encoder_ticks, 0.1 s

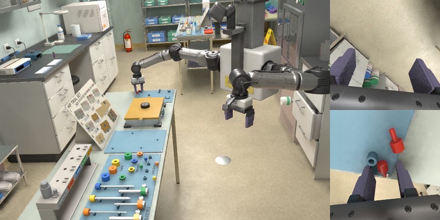R joints 79 96 -103 59 104 -71 -108, 247 -831 16, 0 0 -100, 93 -37 0, 38. L joints 116 57 -104 95 105 -97 37, 525 358 264, 0 0 -100, 0 -100 0, 94. Torso joints 292. Base. Camera 1450 1110 864, -54 -73 -42, -78 62 -8
2952,3143,876,2718,3228,1244,818,38,3373,2692,861,3128,3243,947,2474,94,292,0,0,2048

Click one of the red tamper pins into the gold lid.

2950,3144,874,2719,3229,1248,818,38,3373,2692,861,3128,3243,947,2474,94,292,0,0,2048
